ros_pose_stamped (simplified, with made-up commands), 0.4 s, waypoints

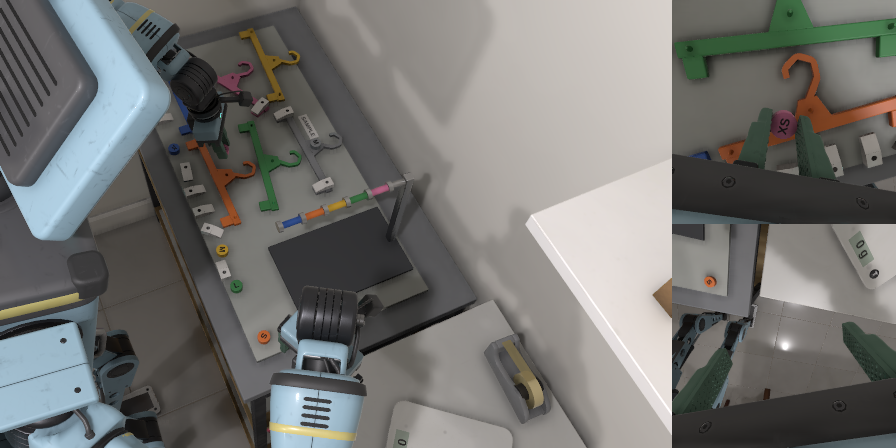R 376 -301 1080, 0 1 -100, 43 -91 -1, 110. L 438 306 854, 18 -11 -98, -48 -88 1, 25. Base. Camera 188 -583 2072, 28 43 -86, 90 -42 8
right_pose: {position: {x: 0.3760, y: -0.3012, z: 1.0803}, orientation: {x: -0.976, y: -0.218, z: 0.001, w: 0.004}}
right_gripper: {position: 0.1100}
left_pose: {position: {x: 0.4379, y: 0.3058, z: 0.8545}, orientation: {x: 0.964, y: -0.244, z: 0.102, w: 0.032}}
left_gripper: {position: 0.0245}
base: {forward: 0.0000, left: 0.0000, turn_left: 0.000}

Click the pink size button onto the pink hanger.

right_pose: {position: {x: 0.3758, y: -0.3014, z: 1.0807}, orientation: {x: -0.976, y: -0.218, z: 0.001, w: 0.004}}
left_pose: {position: {x: 0.4998, y: 0.4413, z: 0.8539}, orientation: {x: 0.915, y: -0.386, z: 0.107, w: 0.051}}
left_gripper: {position: 0.0005}
base: {forward: 0.0000, left: 0.0001, turn_left: 0.000}
